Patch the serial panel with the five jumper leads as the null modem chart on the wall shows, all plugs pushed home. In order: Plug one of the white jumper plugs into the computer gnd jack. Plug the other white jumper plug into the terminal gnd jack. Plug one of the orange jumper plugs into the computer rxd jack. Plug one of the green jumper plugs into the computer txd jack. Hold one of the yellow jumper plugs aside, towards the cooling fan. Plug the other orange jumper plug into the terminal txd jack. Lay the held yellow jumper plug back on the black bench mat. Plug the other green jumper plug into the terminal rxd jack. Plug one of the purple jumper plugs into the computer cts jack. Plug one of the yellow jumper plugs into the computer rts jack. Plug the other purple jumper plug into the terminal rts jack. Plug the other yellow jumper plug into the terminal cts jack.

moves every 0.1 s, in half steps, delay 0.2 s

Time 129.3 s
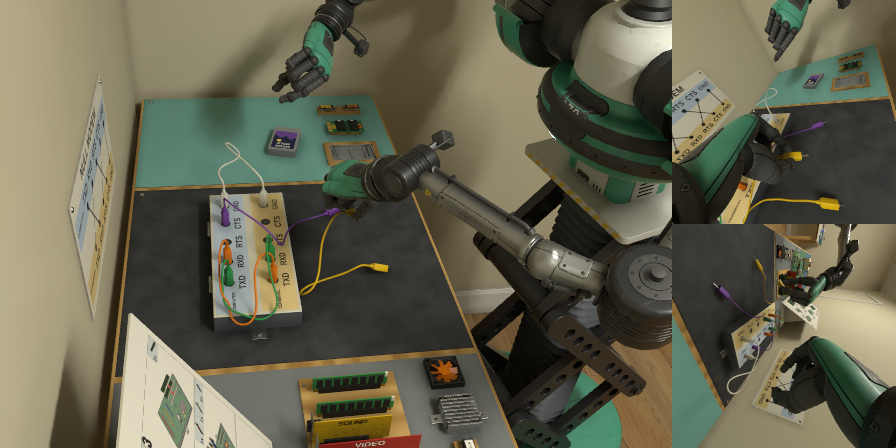C539 R488655539423557473533500406014t515527624i515568626m506543574r490540566l479539559e584623620 L517674480495598518568517428000t515465624i523445626m506456563r490459557l478459551e596635395

L415476516460528549500t507473488i504528486e451468543
L412482511460528549500i505527487e456470541
L410486503460526549500t505473488e464478539
L409492497461526551500e470484538
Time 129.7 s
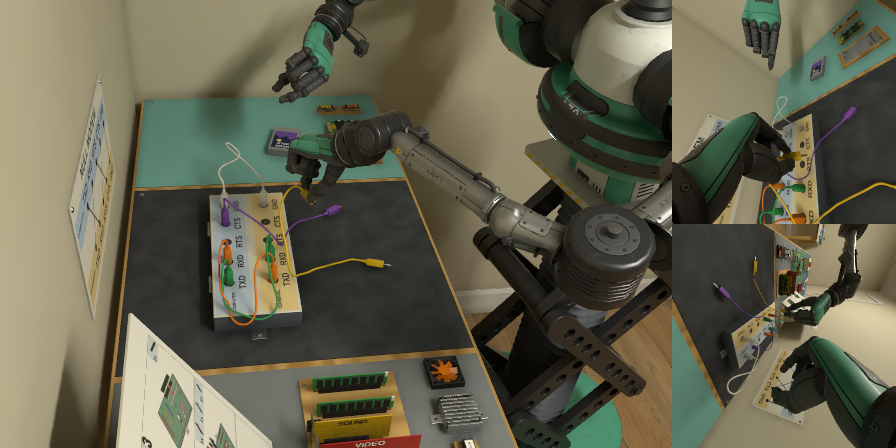C539 R488655539423557473533500406014t515527624i515568626m506543574r490540566l479539559e584623620 L498669483464593495547513413000t517465624i516445626m506455563r490457556l478458551e585628404

L403498490462526548500
L398506485467524543500
L399530481476516530500
L411560480488510517500
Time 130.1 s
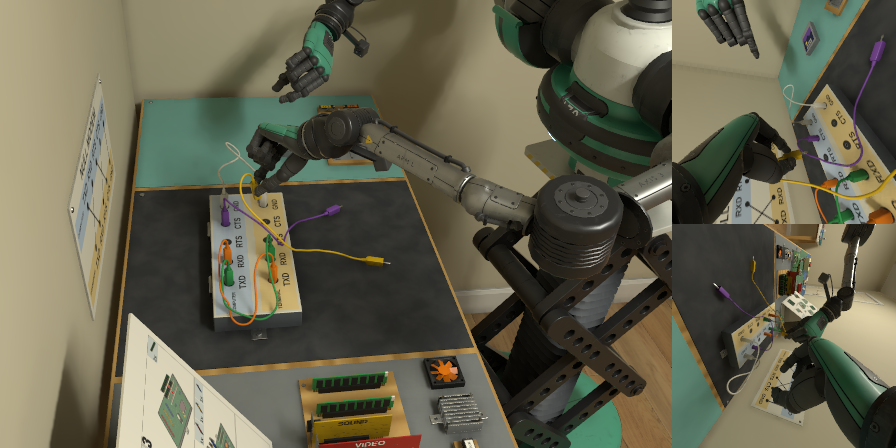C539 R488655539423557473533500406014t515527624i515568626m506543574r490540566l479539559e584624620 L477668481434573482527501404000t518465624i517444626m506455563r490457556l478458551e579626413

L447578484
L482578492
L510558500
L522534505t500481493i503521491
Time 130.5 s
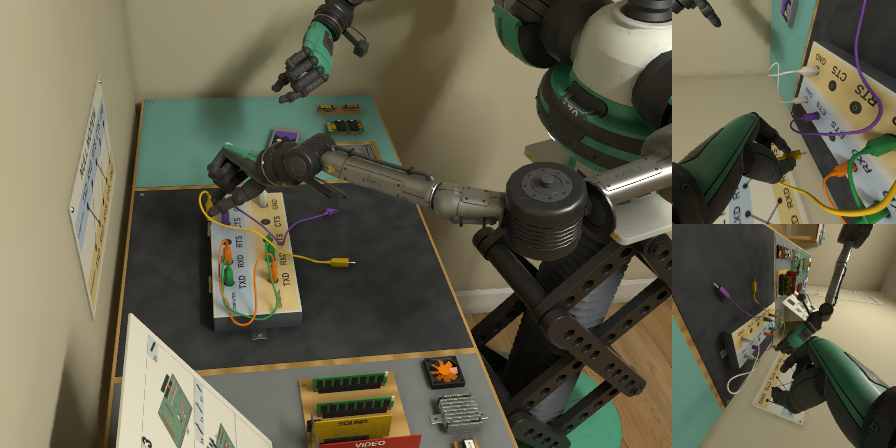C539 R488655539423557473533500406014t515527624i515568626m506543574r490540566l479539559e584624620 L465681478428567481523497403000t518465624i517444626m506455563r490457556l478458551e576632424

L527514508t499487496i502515494m500499499
L527508508e508498482
L522504505e506496484
L515500505i502515495e504498489
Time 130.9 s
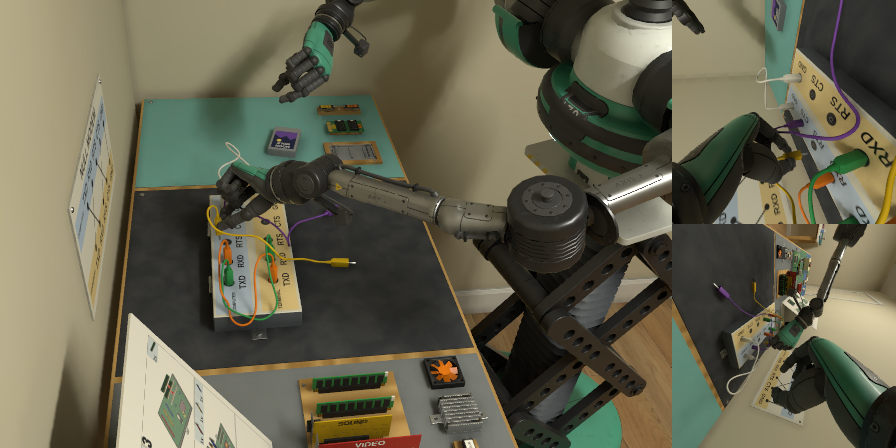C539 R488655539423557473533500406014t515527624i515568626m506543574r490540566l479539559e584623620 L470685479428567481523497403001t516466625i517444626m506455562r490457556l478458551e578634421

hold
hold
hold
hold
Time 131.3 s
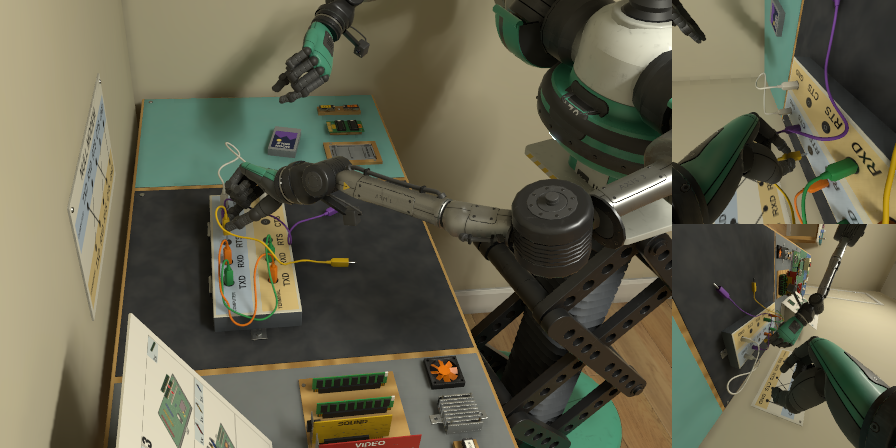C539 R488655539423557473533500406014t515527624i515568626m506543574r490540566l479539559e584623620 L472686480428567481523497403002t516466625i516444626m506454562r490457556l478458551e578634419

L502500500505494503500
L500502502510490506500
L500506502512488507500
L499506502512488507500
L500508502507492504500
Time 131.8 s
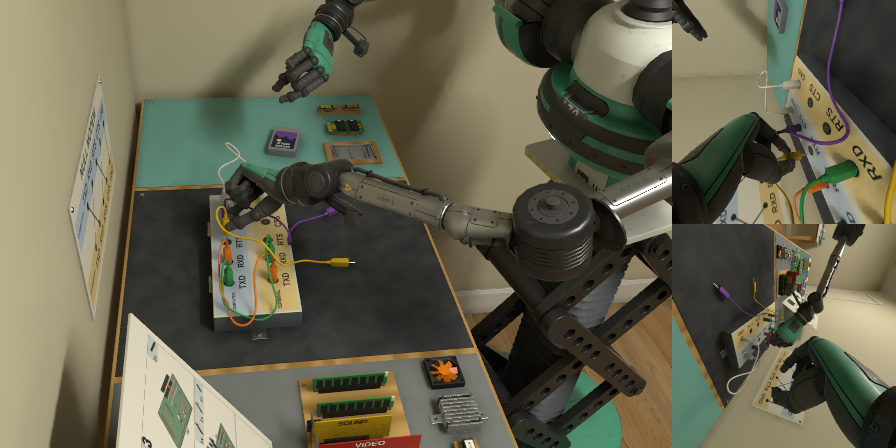C539 R488655539423557473533500406014t515527624i515568626m506543574r490540566l479539559e584623620 L472686480428566481528502404002t516466625i516444626m506454562r490457556l478458551e580637419

L500506502502496501500
L500506500
L500508500
L500510500
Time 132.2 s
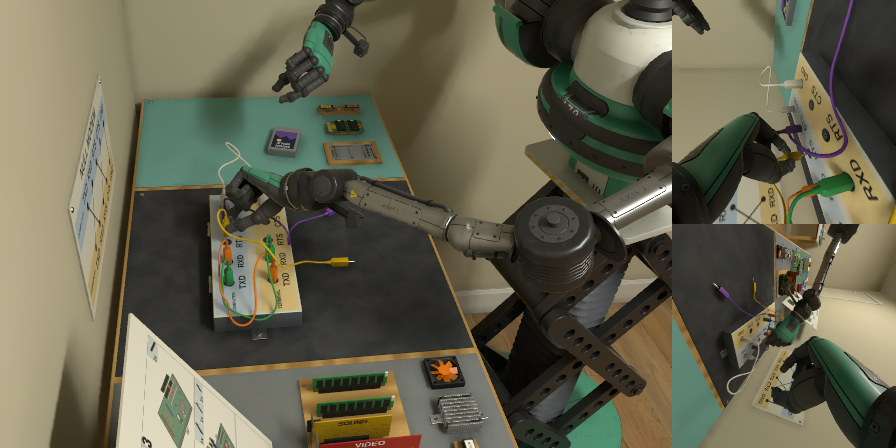C539 R488655539423557473533500406014t515527624i515568626m506543574r490540566l479539559e584623620 L471687480427565480532507406002t516466625i516444626m506454562r490457556l478458551e581641420

L500508500
hold
Lt501484495i503517494
Lt501482494i503519492
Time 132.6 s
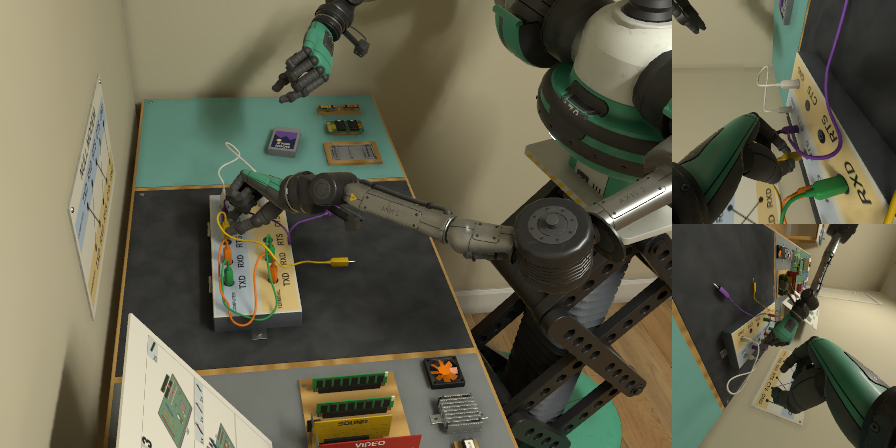C539 R488655539423557473533500406014t515527624i515568626m506543574r490540566l479539559e584623620 L471689480427565480532507406001t515466624i516444626m506454562r490457556l478458551e581641420

Lt502479493i504522491
L500504498t503473489i506528486m500501501
L501508496t505462480i508538477
L501514494t506458477i510542473
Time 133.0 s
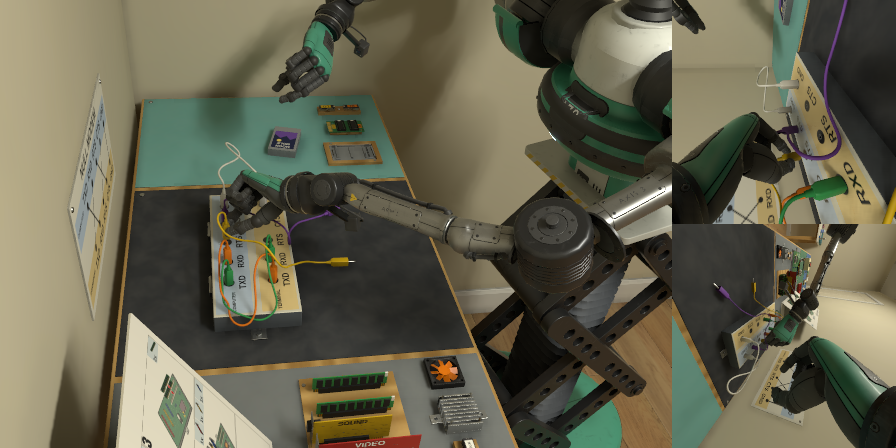C539 R488655539423557473533500406014t515527624i515568626m506543574r490540566l479539559e584623620 L471689480427565480532507406001t515465625i516445626m506454562r490457556l478458551e581641420

L498520492
L498524492i510542472
L500528492t506459477i510543472
L500532490
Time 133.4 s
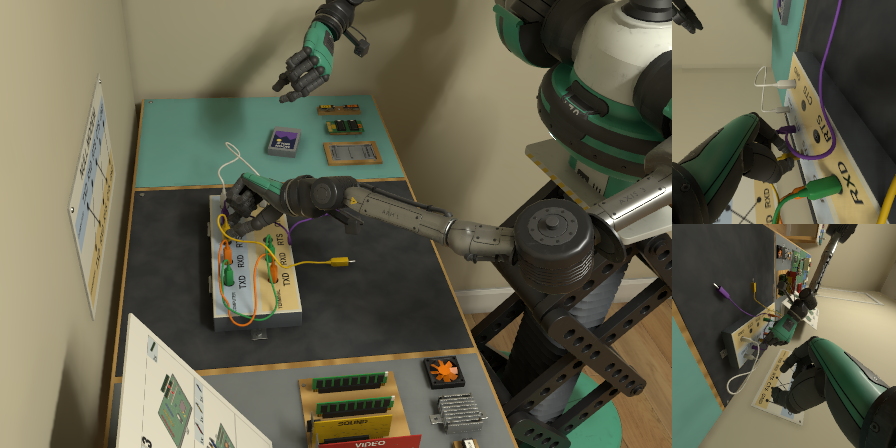C539 R488655539423557473533500406014t515527624i515568626m506543574r490540566l479539559e584623620 L471690480426565480532507406000t514463624i516443626m506455563r490457556l478458551e581642420

L498526490
L497522488
hold
hold
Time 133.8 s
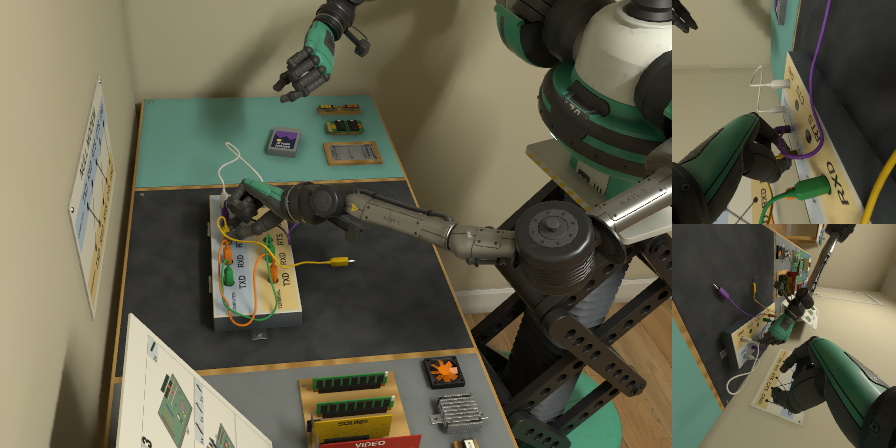C539 R488655539423557473533500406014t515527624i515568626m506543574r490540566l479539559e584623620 L472692480426564480532508406000t511460623i515441627m506455563r490457556l478458551e582643421

hold
L499512494t509467482i510543475r500500501l500500501
L499506496t506485493i505525488m500501504r500502503l501502502
L499502496t505506500i501502497m500501505r500501505l501501505
L500500498t504513502i500492499m500501509r500502506l500502504
